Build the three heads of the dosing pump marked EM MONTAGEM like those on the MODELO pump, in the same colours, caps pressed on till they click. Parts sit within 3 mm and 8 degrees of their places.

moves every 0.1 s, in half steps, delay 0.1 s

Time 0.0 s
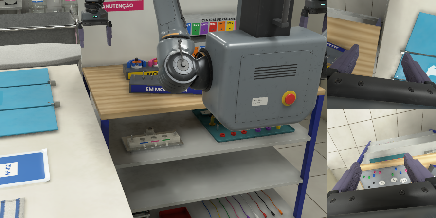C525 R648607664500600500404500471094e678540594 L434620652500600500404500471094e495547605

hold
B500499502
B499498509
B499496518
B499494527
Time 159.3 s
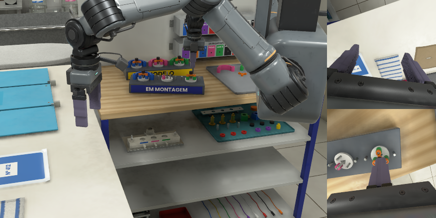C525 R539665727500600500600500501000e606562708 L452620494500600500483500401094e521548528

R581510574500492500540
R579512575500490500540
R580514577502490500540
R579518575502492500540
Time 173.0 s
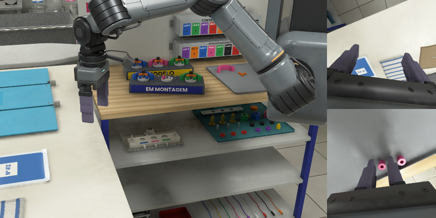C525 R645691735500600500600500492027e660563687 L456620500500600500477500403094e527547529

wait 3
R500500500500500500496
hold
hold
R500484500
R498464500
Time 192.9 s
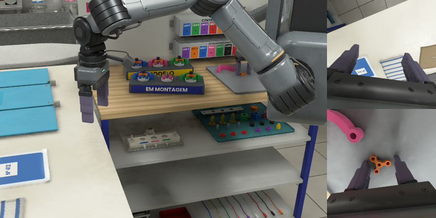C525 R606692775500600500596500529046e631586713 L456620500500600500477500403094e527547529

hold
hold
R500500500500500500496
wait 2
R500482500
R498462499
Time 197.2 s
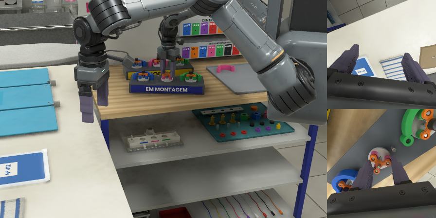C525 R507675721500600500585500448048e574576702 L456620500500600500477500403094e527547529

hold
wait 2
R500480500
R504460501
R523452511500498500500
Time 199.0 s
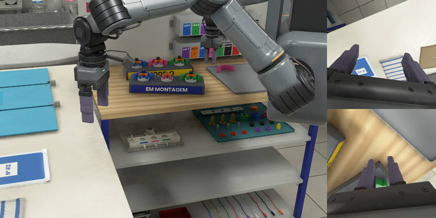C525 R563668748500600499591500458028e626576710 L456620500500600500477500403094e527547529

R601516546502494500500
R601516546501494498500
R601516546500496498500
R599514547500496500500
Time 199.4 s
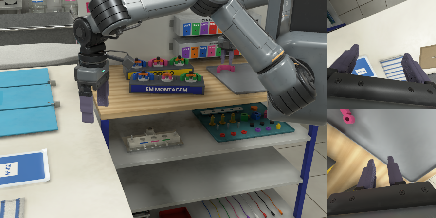C525 R585672757500600500592500461028e635573707 L456620500500600500477500403094e527547529

R598514545500494500500
R598514545502494500500
R598516545502494500500
R598516545
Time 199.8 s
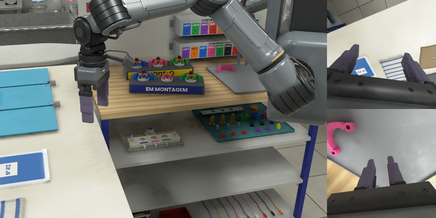C525 R605675766500600500594500465028e638573706 L456620500500600500477500403094e527547529

R599516547500496500500
R597514547500494500500
R596514545502494500500
R598516545502494500500
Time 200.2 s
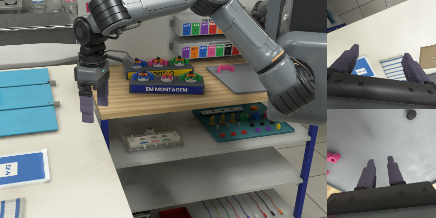C525 R629678778499600500595500469028e639577707 L456620500500600500477500403094e527547529

R593516542
R571512534500498498500
R545506522
R521504511
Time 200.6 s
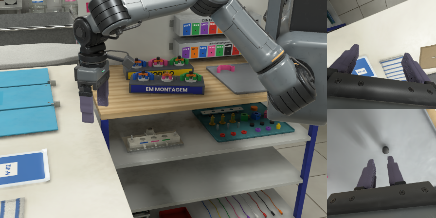C525 R647681786500600499596500472028e638585711 L456620500500600500477500403094e527547529

hold
R502500500502500500500
hold
hold
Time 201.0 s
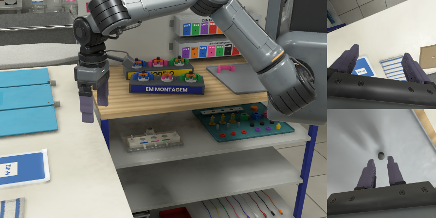C525 R649681787500600500596500472028e638585711 L456620500500600500477500403094e527547529

R498516500
R498530500
R500538500
R500536500
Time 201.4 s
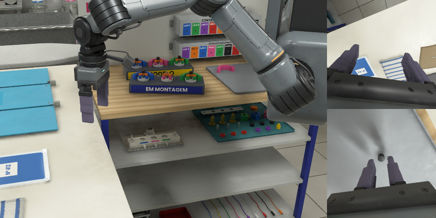C525 R649685787500600500596500472028e638588711 L456620500500600500477500403094e527547529

R500530500
R500522500
R500512500
hold
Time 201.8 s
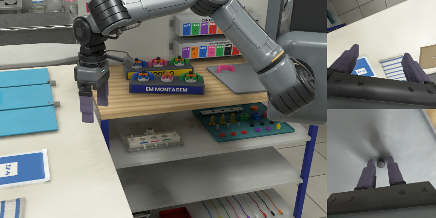C525 R649692787500600500596500472028e638592712 L456620500500600500477500403094e527547529

R500500500
R500500500500500500472
hold
hold
hold
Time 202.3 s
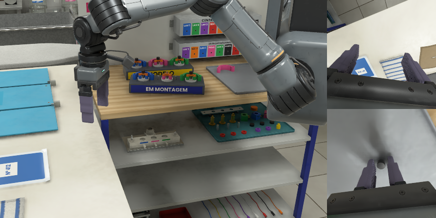C525 R649692787500600500596500472020e638592712 L456620500500600500477500403094e527547529

hold
hold
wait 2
R500482500
R496460499
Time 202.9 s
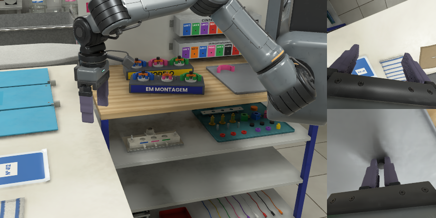C525 R649691787500600500596500472016e638591712 L456620500500600500477500403094e527547529

R480438493
R458432482498498500500
R430450468498496500500
R409474457500494500500
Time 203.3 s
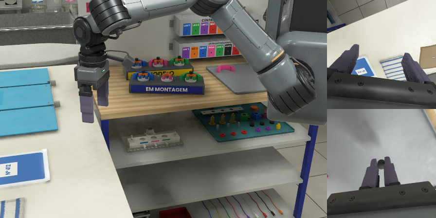C525 R640678783500600500596500473016e638579708 L456620500500600500477500403094e527547529

R399486454500494500500
R399488454498494500500
R402488455498494500500
R400486456
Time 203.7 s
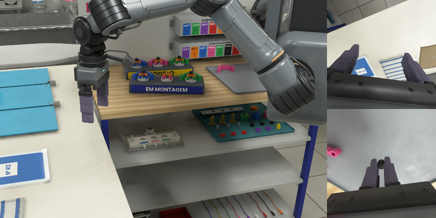C525 R617675773501600500597499478016e637572705 L456620500500600500477500403094e527547529

R399486454500496502500
R399486454500494502500
R402486455498494500500
R400488456498494500500
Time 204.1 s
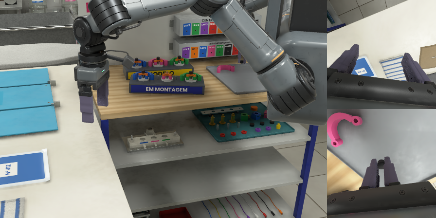C525 R595671763500600500598500481016e634569705 L456620500500600500477500403094e527547529

R400488456500494500500
R402488455500494500500
R401486453498494500500
R400486456498494500500
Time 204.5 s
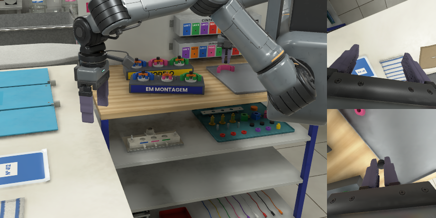C525 R573668753500600500599500486016e627570708 L456620500500600500477500403094e527547529

R400490456500494500500
R399492454500496500500
R397492454500496502500
R398494456500494502500
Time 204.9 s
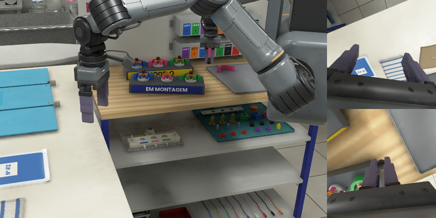C525 R551667743500600500599500490016e613571709 L456620500500600500477500403094e527547529

R398496456498494500500
R397498454498494500500
R399500454500494502500
R402500455500494502500
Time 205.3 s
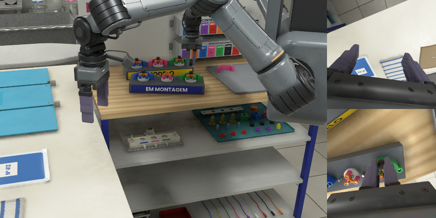C525 R529666733500600500600500494016e594568706 L456620500500600500477500403094e527547529

R402500455500494500500
R404500456500496500500
R425500466
R451500478499498502500
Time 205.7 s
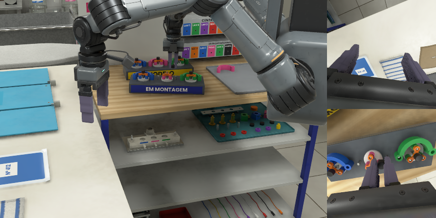C525 R509666723501600500600499497016e576569699 L455620500500600500477500403094e527547529

R477500491
R495500497
R500498500
hold
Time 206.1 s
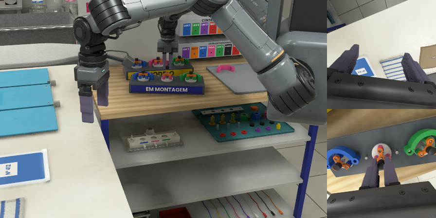C525 R506666722500600499600500498016e574569698 L456620500500600500477500403094e527547529

hold
hold
R500512500
R500522500
R500520500
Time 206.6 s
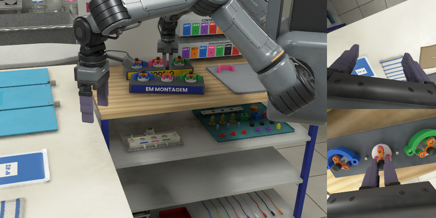C525 R506669722500600499600500498016e573570698 L456620500500600500477500403094e527547529

R500516500
R500514500
R502514500502500500510
R500510500502500500508
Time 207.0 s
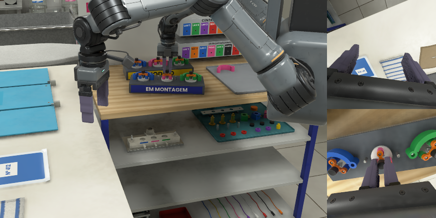C525 R506672722500600500600500498016e573572699 L456620500500600500477500403094e527547529

hold
hold
hold
hold
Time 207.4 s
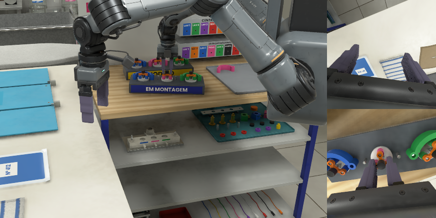C525 R506672722500600500600500498024e572572699 L456620500500600500477500403094e527547529

hold
hold
R500486500
R500476500
R500478500
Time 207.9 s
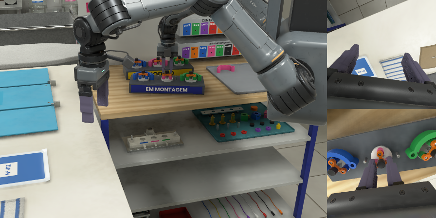C525 R506670722500600500600500498024e573571698 L456620500500600500477500403094e527547529

R500488500
R500496500
R500498500
R500500500500500500476
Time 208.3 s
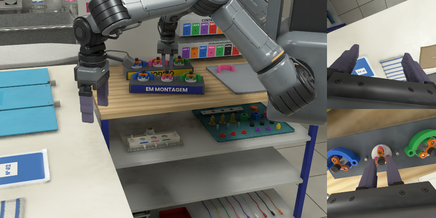C525 R506668722500600500600500498024e573570698 L456620500500600500477500403094e527547529

R500500500
hold
hold
hold
hold
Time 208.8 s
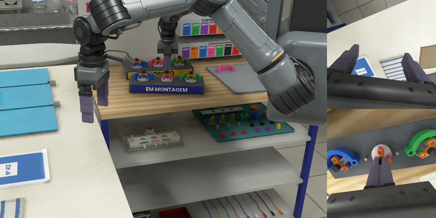C525 R506668722500600500600500498000e573570698 L456620500500600500477500403094e527547529

hold
R500506500
R500512500
hold
hold
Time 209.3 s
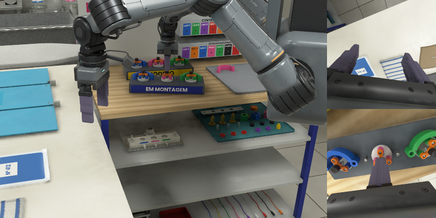C525 R506669722500600500600500498000e573570698 L456620500500600500477500403094e527547529

R502510500
R502516500
R502520500
R502524500
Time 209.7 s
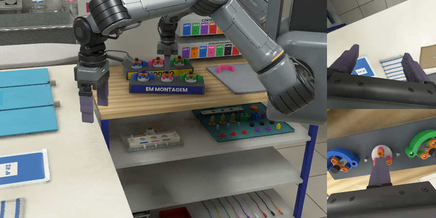C525 R506669722500600500600500498000e573570698 L456620500500600500477500403094e527547529

hold
R502524500
R502522500500500500500
hold
R502520500
R502510500
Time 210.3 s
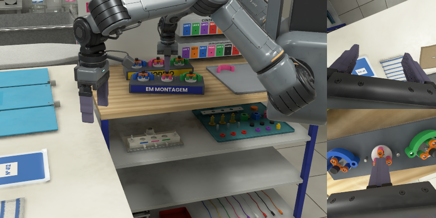C525 R506670722500600500600500498000e573571698 L456620500500600500477500403094e527547529

R502496500
R502478501
R509464510500500500540
R538476534500496500540
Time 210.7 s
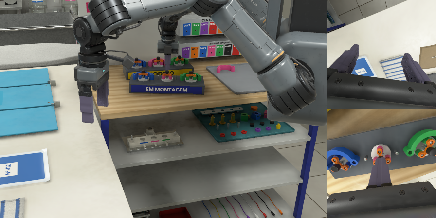C525 R507665723500600500600500498000e574568698 L456620500500600500477500403094e527547529

R569496559500492500540
R586506571500490500540
R587508573500490500540
R582512572500490500540
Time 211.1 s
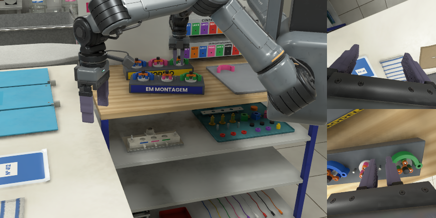C525 R521665735500600500600500504029e583568702 L456620500500600500477500403094e527547529

R582514572500490500540
R585516573500490500540
R584518571500490500527
R584522569502490500500
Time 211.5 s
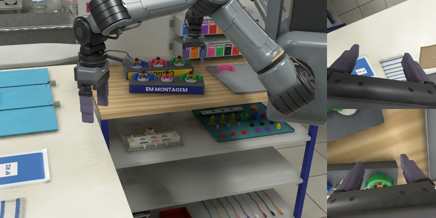C525 R540668751500600499599500511087e595570707 L456620500500600500477500403094e527547529

R582524572502490500500
R582526572500490500500
R582524570500490500500
R584524569502490500500
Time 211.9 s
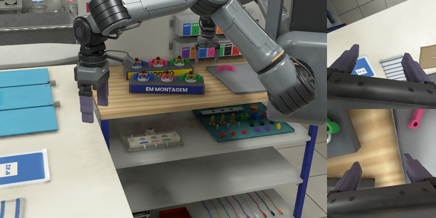C525 R561674769500600499598500520092e604575711 L456620500500600500477500403094e527547529

R582526570502490500500
R582526570500492500500
R578524569500492500500
R561518552
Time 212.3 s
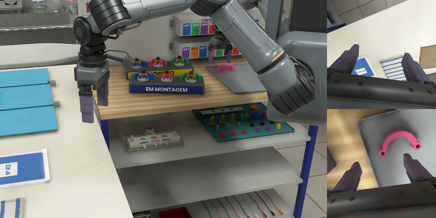C525 R579680784499600499596501527092e605583714 L456620500500600500477500403094e527547529

R540512533502498500500
R519506518
hold
hold
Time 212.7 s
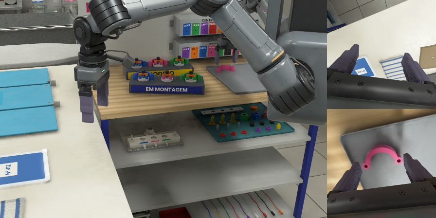C525 R584681789500600500596500528092e605587715 L456620500500600500477500403094e527547529

hold
hold
hold
R498500500
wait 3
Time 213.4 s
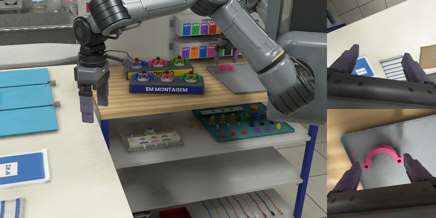C525 R584681789500600500596500528092e605587715 L456620500500600500477500403094e527547529

R497510511
R493520520500498500500
R495528514
R499532504
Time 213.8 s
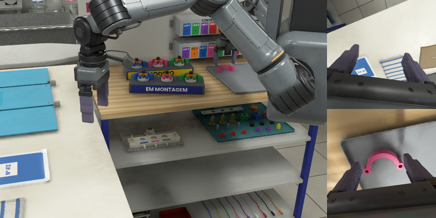C525 R583685792500600500596500529092e601591715 L456620500500600500477500403094e527547529

R500532502
R500526502500500500500
R500514500
hold
